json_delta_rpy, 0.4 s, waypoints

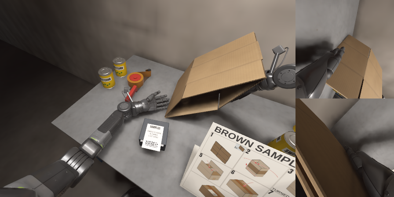R 533 -249 237, 34 89 -31, 31 -42 -85, 28, tips 55 104 75, 26 141 101, 5 153 102, -18 145 97, -40 123 85. L 557 -45 109, 7 -88 47, -63 33 70, 30, tips 55 -104 74, 27 -144 97, 4 -153 102, -18 -145 97, -40 -123 85. Base. Head 5 47. Camera 90 5 624, 65 6 -76, 9 -100 0

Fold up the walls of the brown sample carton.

{"right": {"position": {"x": -2.7, "y": -52.7, "z": -1.4}, "rotation": {"roll": -0.1, "pitch": 0.0, "yaw": 0.1}, "thumb": {"thumb_x": -0.2, "thumb_y": 0.9, "thumb_z": 0.1}, "index": {"index_x": -0.1, "index_y": 3.0, "index_z": -3.9}, "middle": {"middle_x": 0.1, "middle_y": 0.0, "middle_z": -0.1}, "ring": {"ring_x": 0.1, "ring_y": 0.0, "ring_z": -0.1}, "little": {"little_x": -0.3, "little_y": -0.7, "little_z": 0.6}}, "left": {"position": {"x": 0.5, "y": -0.3, "z": -0.1}, "grip": 0.32, "middle": {"middle_x": 0.0, "middle_y": 0.9, "middle_z": 0.7}, "ring": {"ring_x": -0.4, "ring_y": 0.1, "ring_z": -0.4}, "little": {"little_x": -0.2, "little_y": 0.3, "little_z": 0.1}}}
